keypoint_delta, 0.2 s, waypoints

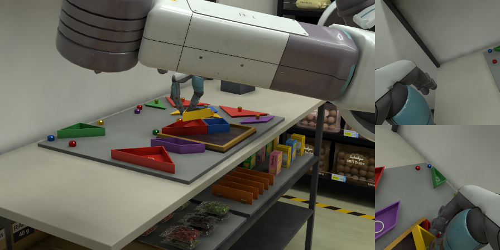R 4 438 1588, -3 100 1, -98 -3 19, 0, tips 21 47 153, 34 66 155, 8 66 155. L -124 224 1170, 1 100 0, 99 -1 -17, 119, tips 22 14 152, 30 -130 154, 6 -130 154. Camera 549, 1 30 96, 100 -2 0

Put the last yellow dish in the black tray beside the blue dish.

R532505502502500500502500493t501510496i499495498m500494497 L500500500
